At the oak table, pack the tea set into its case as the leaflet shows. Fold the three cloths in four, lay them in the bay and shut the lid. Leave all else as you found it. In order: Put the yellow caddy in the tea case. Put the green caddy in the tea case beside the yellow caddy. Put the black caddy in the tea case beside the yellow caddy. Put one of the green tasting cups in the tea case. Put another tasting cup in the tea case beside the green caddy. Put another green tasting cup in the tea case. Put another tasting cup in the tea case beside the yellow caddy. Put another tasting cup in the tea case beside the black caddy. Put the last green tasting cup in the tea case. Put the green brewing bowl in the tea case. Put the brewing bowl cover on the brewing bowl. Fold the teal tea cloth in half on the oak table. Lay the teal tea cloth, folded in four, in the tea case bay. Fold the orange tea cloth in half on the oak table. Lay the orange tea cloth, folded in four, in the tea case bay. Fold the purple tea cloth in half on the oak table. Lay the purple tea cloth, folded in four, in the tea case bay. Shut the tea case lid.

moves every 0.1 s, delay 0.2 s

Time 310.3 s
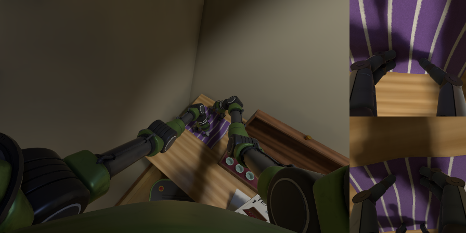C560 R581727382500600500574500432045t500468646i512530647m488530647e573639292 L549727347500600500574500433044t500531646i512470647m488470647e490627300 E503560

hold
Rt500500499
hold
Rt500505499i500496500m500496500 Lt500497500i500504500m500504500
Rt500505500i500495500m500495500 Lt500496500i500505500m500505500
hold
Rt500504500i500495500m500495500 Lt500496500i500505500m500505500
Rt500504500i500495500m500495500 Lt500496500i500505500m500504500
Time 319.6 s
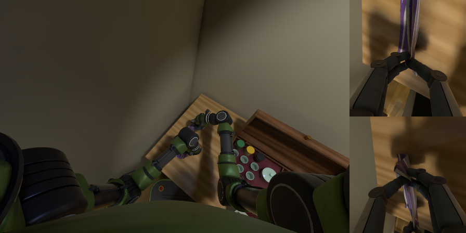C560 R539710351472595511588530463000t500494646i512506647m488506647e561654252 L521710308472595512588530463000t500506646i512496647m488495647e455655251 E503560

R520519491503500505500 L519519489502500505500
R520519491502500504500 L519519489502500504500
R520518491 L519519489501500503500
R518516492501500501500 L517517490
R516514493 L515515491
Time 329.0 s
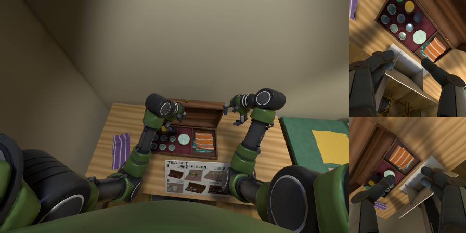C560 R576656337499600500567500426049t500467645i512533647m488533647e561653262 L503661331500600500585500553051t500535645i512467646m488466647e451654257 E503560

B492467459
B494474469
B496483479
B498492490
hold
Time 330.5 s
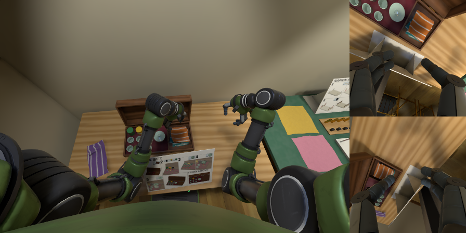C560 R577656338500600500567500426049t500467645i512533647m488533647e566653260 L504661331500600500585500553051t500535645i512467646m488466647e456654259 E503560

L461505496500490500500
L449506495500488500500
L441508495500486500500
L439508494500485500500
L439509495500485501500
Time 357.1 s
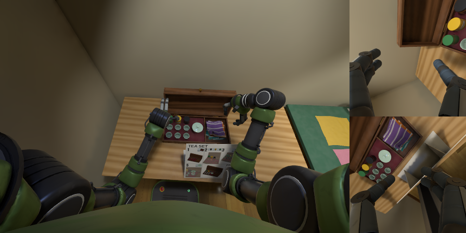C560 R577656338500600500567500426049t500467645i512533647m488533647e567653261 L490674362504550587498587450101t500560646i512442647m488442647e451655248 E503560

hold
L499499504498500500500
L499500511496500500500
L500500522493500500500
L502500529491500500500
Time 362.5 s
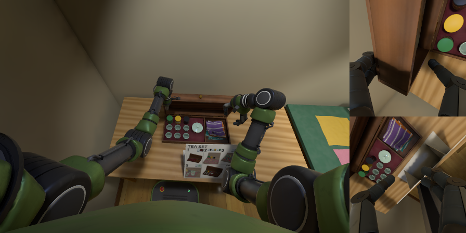C560 R577656337500600500567500426049t500467645i512533647m488533647e566653260 L491696393502585553496553415081t500548646i512450646m488450646e465640295 E503560

L498497485501500500500t500487499i500512500m500513500
L499498490t500507500i500501500m500501500
L499499493501500500500t500512501i500496500m500496500
L499499496i500494500m500494500
Li500497500m500497500
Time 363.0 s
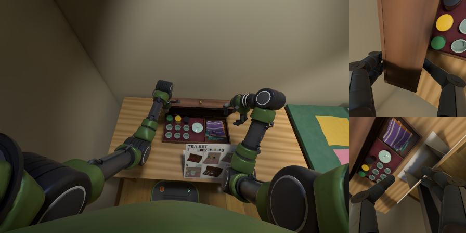C560 R577656337500600500567500426049t500467645i512533647m488533647e566653260 L491695386502584554496554416057t500534645i512460646m488460647e464644289 E503560

Lm500499500
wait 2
L500499494i500501500m500501500
L499499489501500500500t500499500
L499499481503500500500t500496500i500503500m500503500
L498499476504500500500t500492500i500506500m500506500
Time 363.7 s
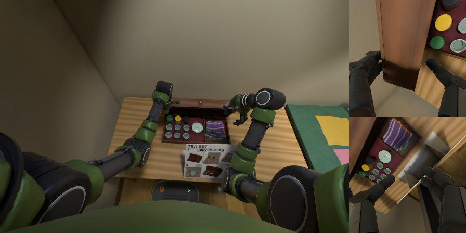C560 R577656338500600500567500426049t500467645i512533647m488533647e566653260 L491695386502584555496555416073t500545646i512455647m488455647e463644287 E503560

L498500472505500499500t500488499i500510500m500510500
L498501471505500499500t500502500i500501500m500501500
L498504472506500500500
L498505473507500500500i500496500m500496500
L498508474507500500500i500497500
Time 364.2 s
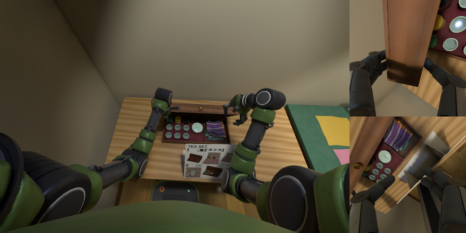C560 R577656337500600500567500426049t500467645i512533647m488533647e566653260 L491695376503581559497559419059t500537645i512461647m488461647e460649276 E503560

L498510474507500499500m500499500
L498513475507500499500
L498514475507500500500i500501500
L498515477508500500500m500501500
L498516478508500500500
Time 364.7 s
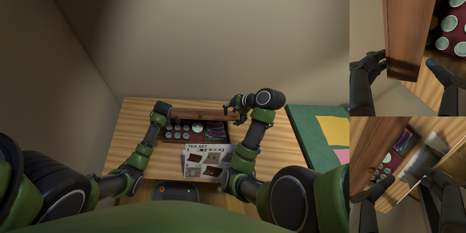C560 R577656338500600500567500426049t500467645i512533647m488533647e566653260 L490699365503574567497567426071t500544646i512456647m488456647e456654261 E503560

L499517479509500499500
L499518479509500499500
L499520480509500499500
L498520481508500500500
L498521482508501500500
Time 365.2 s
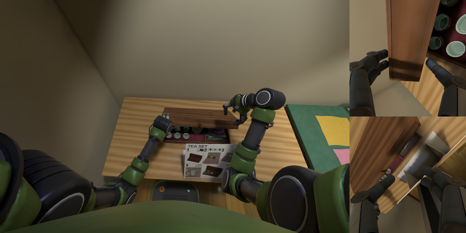C560 R577656338500600500567500426049t500467645i512533647m488533647e566653260 L490706356503565576497576435070t500544646i512457647m488457647e450655248 E503560

L499522483508501499500t500499500
L499523484507500499500
L499522486506500499500
L499519489505500500500
L499516490504500500500
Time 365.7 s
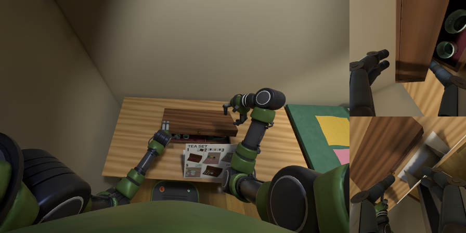C560 R577656338500600500567500426049t500467645i512533647m488533647e567653260 L490715349504555583498583445071t500545646i512457647m488457647e445654239 E503560

L499512493503500500500t500498500
L500508494502500500500
L500504497
hold
hold
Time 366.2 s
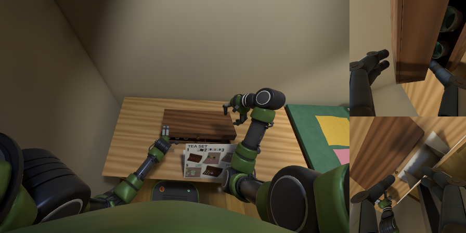C560 R577656338500600500567500426049t500467645i512533647m488533647e567653260 L489722345503550586498586450071t500544646i512457647m488457647e443654236 E503560

hold
Lt500498500
hold
Lt500497500
L500499500
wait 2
L500502498501500500500
L500505497
L500509495502500500500
L499511495502500499500t500498499
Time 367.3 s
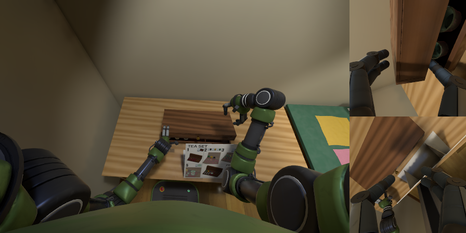C560 R577656338500600500567500426049t500467645i512533647m488533647e567653261 L490723345503550587498587450070t500544646i512457647m488457647e443654236 E503560

L499513494502500499500
L499513494
L500513493501500500500t500499500
L500511493
L500509494
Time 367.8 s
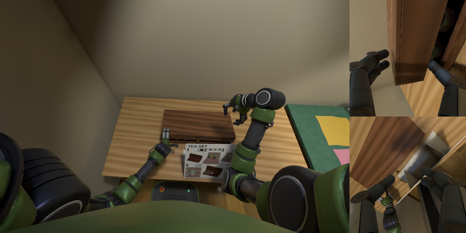C560 R577656338500600500567500426049t500467645i512533647m488533647e567653260 L490728343504547588498588453069t500543645i512457647m488457647e442654236 E503560

L499508495t500499500
L499506495
L499504495
L499503495t500499501
L499503494
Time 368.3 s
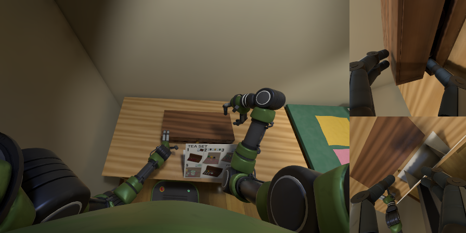C560 R577656338500600500567500426049t500467645i512533647m488533647e567653260 L489733341504547588498588453070t500543645i512457647m488457647e442654236 E503560

L500503494
L500504494
L499504494
L499504494t500502500
L499503494t500504500
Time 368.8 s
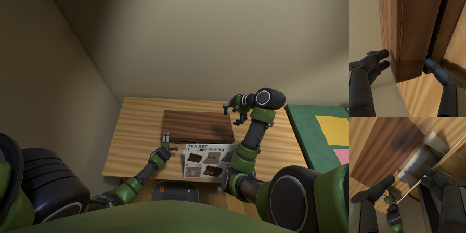C560 R577656338500600500567500426049t500467645i512533647m488533647e567653261 L489734339504547588498588453068t500541646i512457647m488457647e442654236 E503560

L500503494
L499502494
L499502494
hold
hold
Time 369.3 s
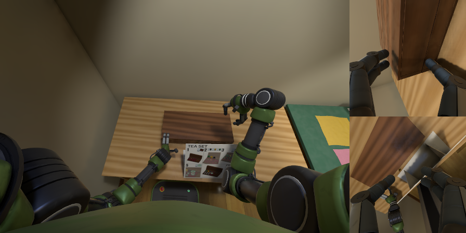C560 R577656338500600500567500426049t500467645i512533647m488533647e567653260 L489736337504547588498588453070t500543646i512457647m488457647e441654235 E503560

L500500499
hold
hold
L498493496t500502500i500499500m500499500
L495485492t500504500i500496500m500497500
L490475490499500499500
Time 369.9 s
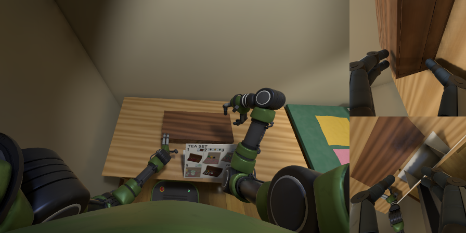C560 R577656338500600500567500426049t500467645i512533647m488533647e567653260 L489736336504547588498588453070t500544646i512457647m488457647e441654235 E503560

L485468491499499498500t500504500i500496500m500496500
L481463494498498497500i500497500m500497500
L479461496497498497500t500504500i500496500m500496500
L478461498496497496500i500497500
L477462500496497496500t500503500i500497500m500497500
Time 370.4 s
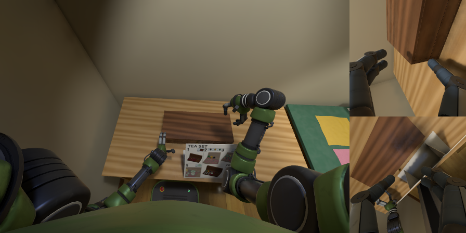C560 R577656338500600500567500426049t500467645i512533647m488533647e567653261 L484724333504549587501587451079t500548646i512452647m488453647e436652228 E503560

L475464504497497496500
L473467507498497496500t500502500m500498500
L471469510498497495500
L470471512498496495500i500499500m500498500
L469472513498496495500
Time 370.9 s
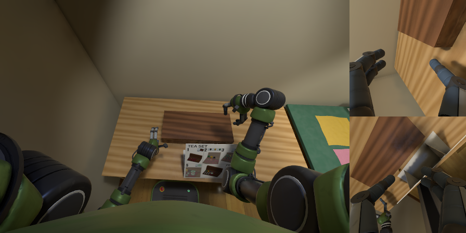C560 R577656338500600500567500426049t500467645i512533647m488533647e567653261 L473708334504554584509584446086t500552646i512449647m488449647e438649218 E503560

L469472514499496495500t500501500i500498500
L468472514499497495500
L469473513499497496500m500499500
L473476511498497496500
L478480509498497497500
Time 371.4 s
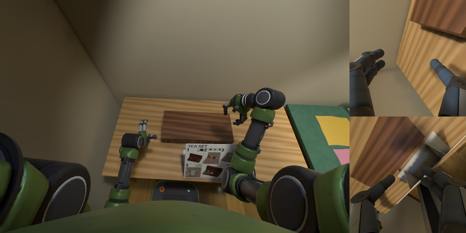C560 R577656338500600500567500426049t500467645i512533647m488533647e567653261 L459696341504556583518581445088t500553646i512448647m488448647e447650217 E503560

L484485507
L488490504500498499500
L494494502500499499500
L497497500
hold
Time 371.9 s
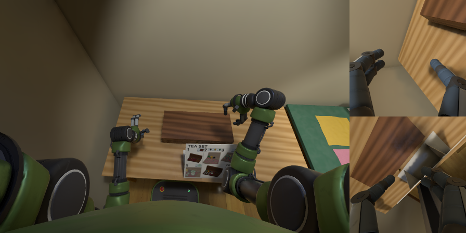C560 R577656338500600500567500426049t500467645i512533647m488533647e567653260 L451689344504557582523579444089t500553646i512448647m488448647e452652222 E503560

hold
hold
hold
hold
L500500499
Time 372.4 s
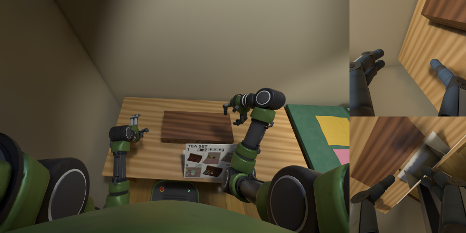C560 R577656338500600500567500426049t500467645i512533647m488533647e567653261 L451689344504557582523579444089t500553646i512448647m488448647e452652223 E503560

hold
hold
hold
hold
hold
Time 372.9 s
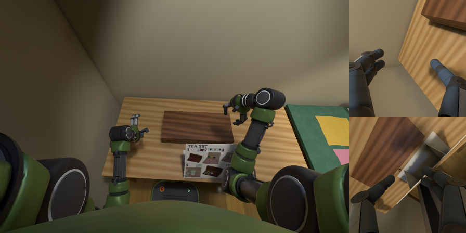C560 R577656338500600500567500426049t500467645i512533647m488533647e567653261 L451689344504557582523579444089t500553646i512448647m488448647e452652223 E503560

done
